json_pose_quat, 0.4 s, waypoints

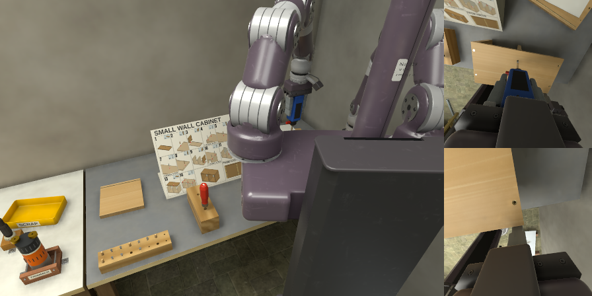R 409 -207 991, 0 0 -100, 42 -91 0, 0. L 485 8 1161, 0 0 -100, 41 -91 0, 46. Base. Camera -490 234 1659, 82 5 -57, 5 -100 -2
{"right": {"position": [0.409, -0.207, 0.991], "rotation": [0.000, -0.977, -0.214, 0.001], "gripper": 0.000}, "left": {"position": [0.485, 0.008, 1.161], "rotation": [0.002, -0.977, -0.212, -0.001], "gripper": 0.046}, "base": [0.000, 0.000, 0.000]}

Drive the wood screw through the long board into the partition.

{"right": {"position": [0.411, -0.207, 0.991], "rotation": [0.001, -0.977, -0.214, 0.002]}, "left": {"position": [0.484, 0.009, 1.150], "rotation": [0.001, -0.977, -0.212, -0.001], "gripper": 0.036}}
